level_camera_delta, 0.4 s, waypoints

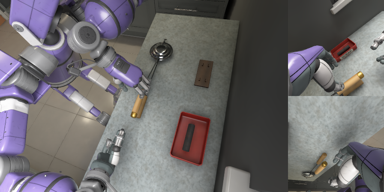R -158 515 121, 33 0 95, -34 93 12, 42, tips 15 19 124, 23 75 125, 6 75 126, -10 40 66. L -111 467 253, -1 100 -1, -91 0 40, 47, tips 15 -16 124, 21 -78 126, 4 -78 126, -13 -78 122. Base. Camera 633, -14 89 44, 99 16 0

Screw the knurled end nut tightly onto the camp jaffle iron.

R500500500500500500501t500500500i500500500m500500500r500500499 L500485499499501499501t500500500i500500500m500500500r500499500 B500500500
